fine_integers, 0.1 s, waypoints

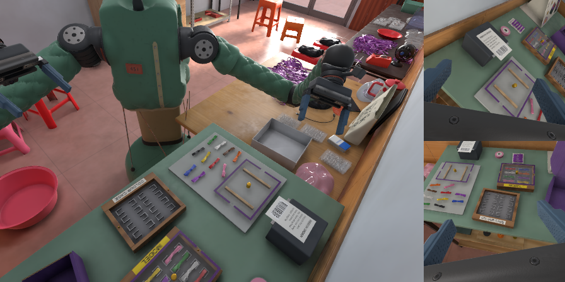R 577 -173 332, 48 67 -56, 85 -51 12, 110. L 616 519 234, 75 -40 -53, -32 -92 24, 110. Camera 1037 120 655, -67 14 -73, 15 99 6
57714,-17258,33198,-21316,-13000,-12136,11000,61598,51946,23432,24501,-2506,12682,11000

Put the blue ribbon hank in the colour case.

57714,-17258,33198,-21316,-13000,-12136,7000,61598,51946,23432,24501,-2506,12682,11000
